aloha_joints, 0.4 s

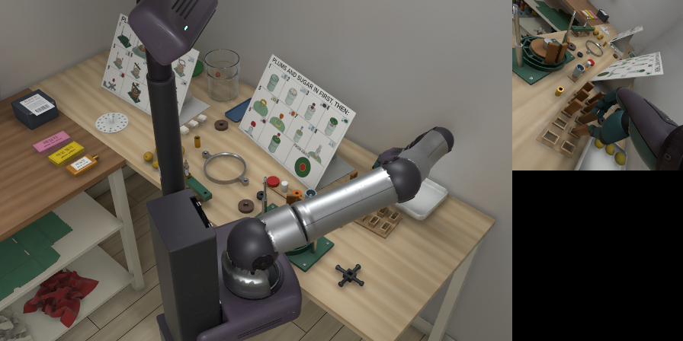R joints 4 77 48 48 -11 73 -100, 615 240 155, 0 0 -100, -48 88 0, 20, tips 15 29 124, 23 64 125, 6 64 125, -10 40 66, -22 39 59. Torso joints 747. Base. Camera -295 -740 1391, 32 66 -68, 90 -43 1
[0.076, 1.342, 0.830, 0.844, -0.186, 1.265, -1.749, 0.20, 0.015, 0.029, 0.124, 0.023, 0.064, 0.125, 0.006, 0.064, 0.125, -0.010, 0.040, 0.066, -0.022, 0.039, 0.059, 0.747, 0.000, 0.000, 0.000]

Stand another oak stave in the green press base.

[0.059, 1.382, 0.815, 0.779, -0.184, 1.251, -1.732, 0.20, 0.015, 0.029, 0.124, 0.023, 0.064, 0.125, 0.005, 0.064, 0.125, -0.010, 0.040, 0.066, -0.021, 0.039, 0.059, 0.747, 0.000, 0.000, 0.000]
